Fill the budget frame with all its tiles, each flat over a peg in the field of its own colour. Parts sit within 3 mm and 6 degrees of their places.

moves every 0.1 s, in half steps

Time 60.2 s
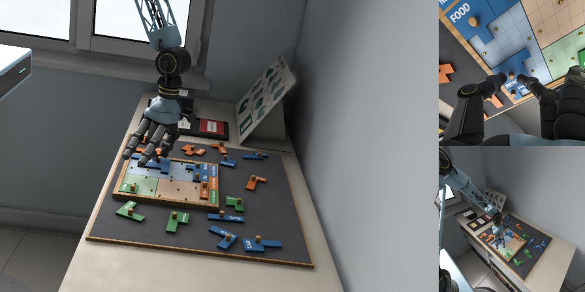C523 R479658600497600494445494417020t500477676i530616664m500520678r470616665e419494623

R502468502i500505495
R512474505500498500500r500505495
R527486513500494500500i500506495r500506495
R551496526500490500500
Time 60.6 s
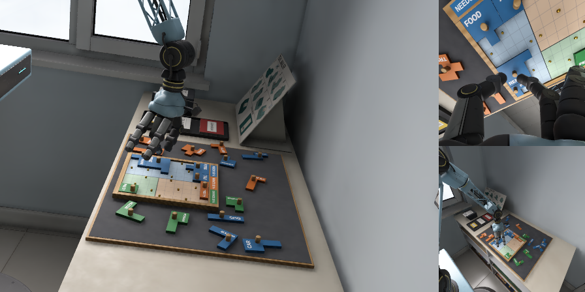C523 R482654602497600494447494415020t500478676i530617664m500521678r470623659e417492623

R572498539500484500500
R590500548498480500500i500505496e525548525
R603500555500478500500i500505496e533554522
R607500559500478500500i500505496
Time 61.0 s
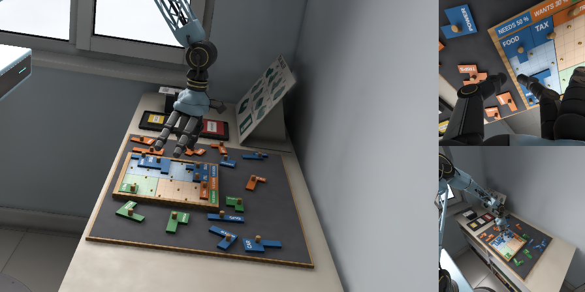C523 R501654612497600493459493409020t500477676i530622660m500521678r470625657e421500627

R609500557500476500500i500503497
R609500557500476500500
R609500557502476500500
R609500557502478500500i500501499
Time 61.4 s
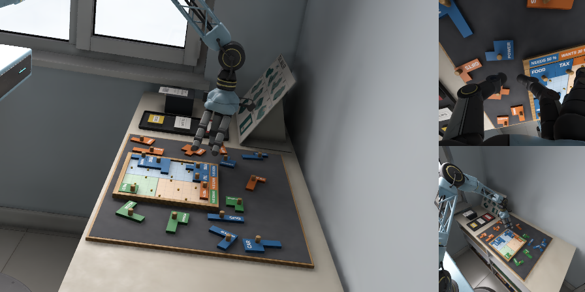C523 R523654624497600492475492403020t500477676i530624657m500521678r470625657e431513629

R609498555502478498500
R609500557502476498500
R605500557502476498500
R598500552502478500500
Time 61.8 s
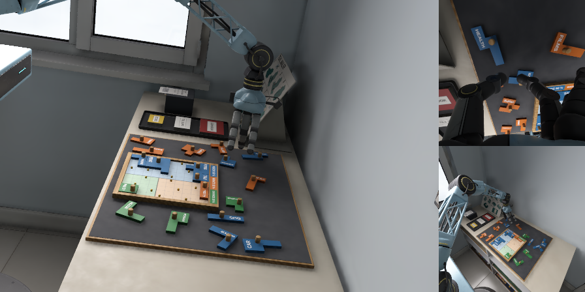C523 R544654635498600492491491401020t500477676i530624657m500521678r470625657e443528626

R588502546502482500500
R572512537502486498500
R553522528502490498500
R533522519502492498500
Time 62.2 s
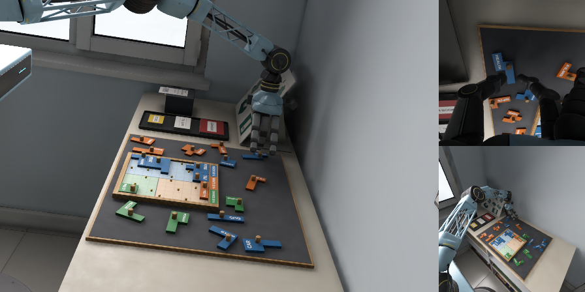C523 R558656642499600491501491400020t500477676i530624657m500521678r470625657e453545621

R520516509
R510508506
hold
R500502500502500500500
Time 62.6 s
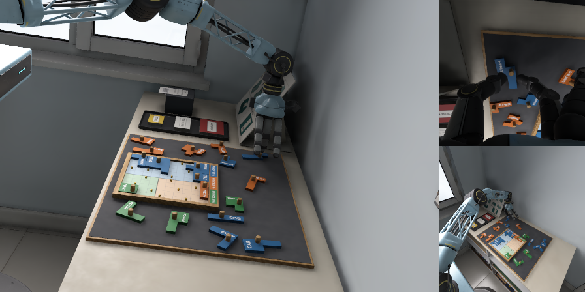C523 R559658643499600492502492400020t500477676i530624657m500521678r470625657e455550619

hold
hold
hold
hold
R500512498
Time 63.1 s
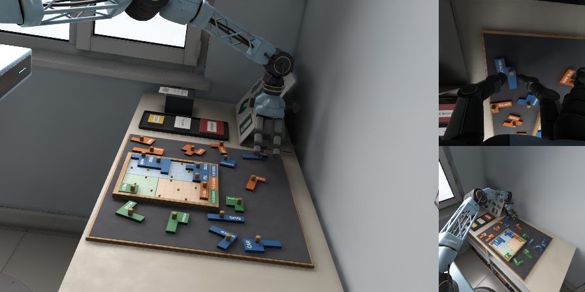C523 R559658643499600492502492400020t500477676i530624657m500521678r470625657e455549619

R502524498
R502530498
R502522498t500502500m500497500
R500514500t500505500m500494500
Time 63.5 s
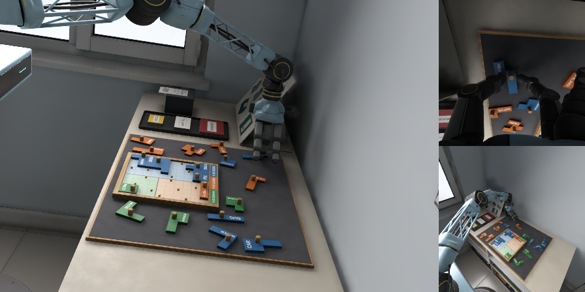C523 R560663643499600492502492400019t500478676i530624657m500520678r470625657e456553619

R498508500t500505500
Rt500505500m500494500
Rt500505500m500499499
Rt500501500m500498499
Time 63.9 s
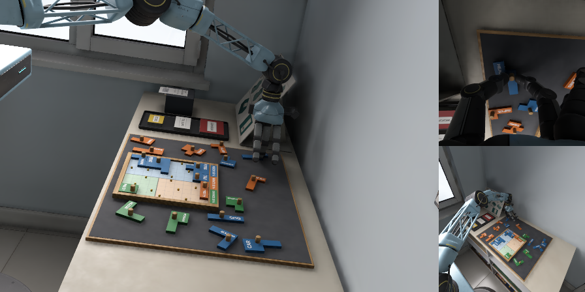C523 R560664643499600493502493400010t500483676i530624657m500516679r470625657e456553619

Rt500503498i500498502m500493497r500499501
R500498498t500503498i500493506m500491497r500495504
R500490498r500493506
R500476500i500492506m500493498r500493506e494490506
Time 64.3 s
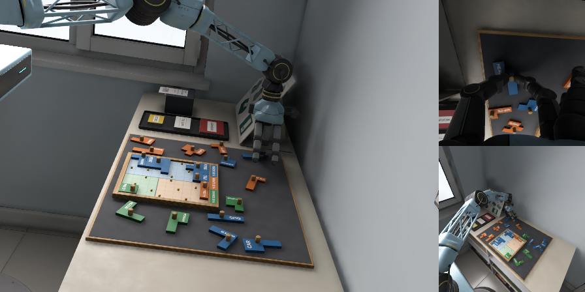C523 R560663643499600493502493400009t500482676i530618662m500514678r470620661e456553619

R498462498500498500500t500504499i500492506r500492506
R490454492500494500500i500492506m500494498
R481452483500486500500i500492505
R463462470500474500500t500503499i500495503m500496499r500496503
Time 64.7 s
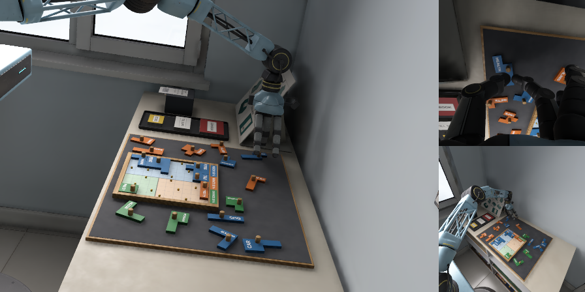C523 R557654641500600493509493401000t500486675i530609669m500509676r470612667e453544620

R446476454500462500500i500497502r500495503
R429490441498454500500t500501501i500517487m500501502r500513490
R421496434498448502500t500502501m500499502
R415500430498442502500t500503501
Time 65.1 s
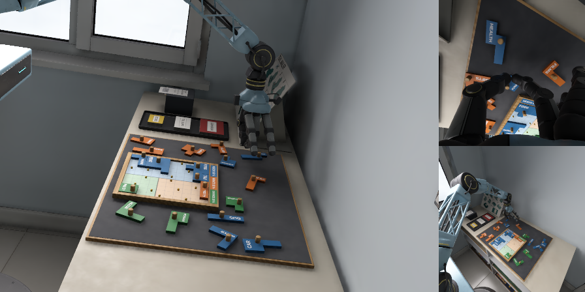C523 R543652629502600493541493409000t500487676i530622659m500509678r470622659e445524621

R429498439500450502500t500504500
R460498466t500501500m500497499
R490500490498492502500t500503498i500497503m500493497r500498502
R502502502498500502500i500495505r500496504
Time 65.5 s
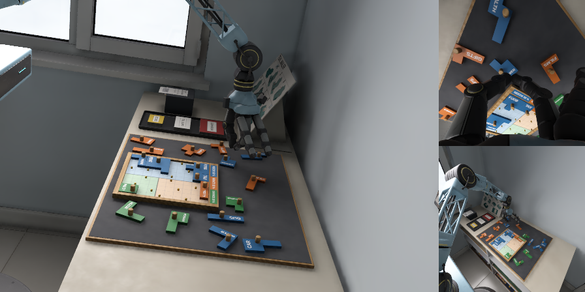C523 R536652623503600494557493418000t500488676i530623658m500507678r470624658e442513617

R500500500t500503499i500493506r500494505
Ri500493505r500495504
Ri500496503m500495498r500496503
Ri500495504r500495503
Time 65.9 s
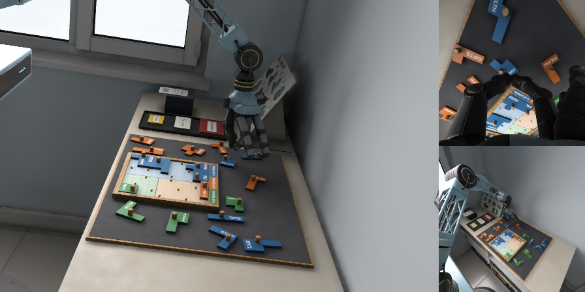C523 R536652623503600494556493418000t500488676i530616664m500507678r470617663e442513617

R500494502t500502499i500496503m500496498
R504476508t500498499i500500499m500501499r500501499
R509462522t500492500i500508494m500510500r500508494
R516464537t500490500i500512491m500513500r500509493
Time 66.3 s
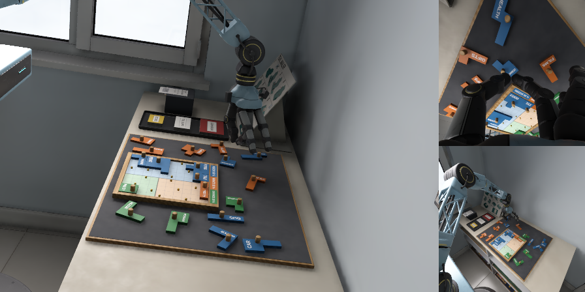C523 R537647626503600494556493418005t500484676i530619662m500512678r470619662e441512618

R518478549i500509493r500508494
R518492549500500500500
R516498539
R509498526
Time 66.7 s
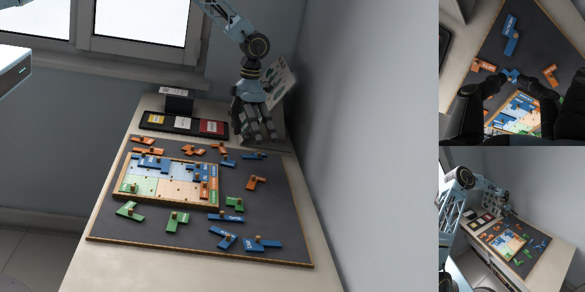C523 R540645634503600493556493418020t500477676i530625657m500520678r470625657e441516620

R507500514
hold
R500500502
hold
R500498500
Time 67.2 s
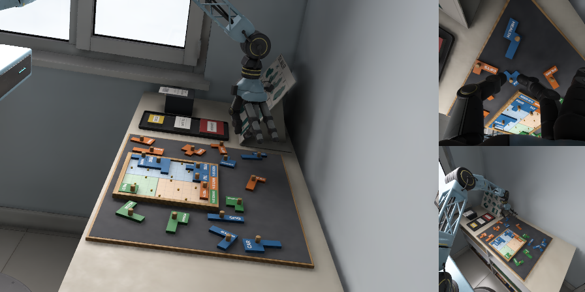C523 R541646636503600494556493418020t500477676i530625657m500521678r470625657e441517621

hold
hold
hold
R510508504500510500500
R524518509500524500500
